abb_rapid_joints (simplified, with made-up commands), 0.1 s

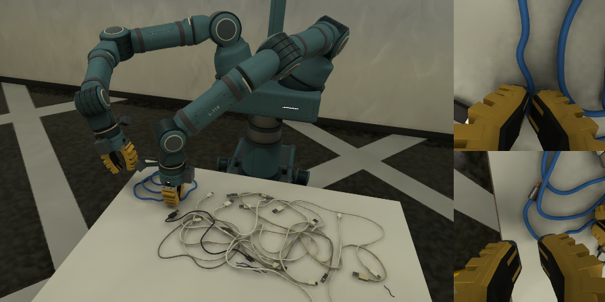R joints 65 77 72 88 -76 72 -167, 570 -329 74, 3 34 -94, -11 94 33, 19. L joints -19 89 20 54 -48 57 -35, 589 -179 12, 0 0 -100, -100 0 0, 0. Torso joints 109. Camera 1243 102 611, -83 -18 -53, -23 97 3
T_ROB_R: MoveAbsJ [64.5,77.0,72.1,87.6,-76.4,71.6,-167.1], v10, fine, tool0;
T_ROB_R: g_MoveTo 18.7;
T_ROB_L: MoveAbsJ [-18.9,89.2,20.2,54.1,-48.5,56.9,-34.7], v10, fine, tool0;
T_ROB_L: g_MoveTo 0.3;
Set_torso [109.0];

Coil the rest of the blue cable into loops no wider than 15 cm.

T_ROB_R: MoveAbsJ [64.4,77.0,72.1,87.4,-76.3,71.7,-167.2], v10, fine, tool0;
T_ROB_R: g_MoveTo 17.0;
T_ROB_L: MoveAbsJ [-18.9,89.6,19.9,53.8,-48.7,56.6,-34.5], v20, fine, tool0;
T_ROB_L: g_MoveTo 0.1;
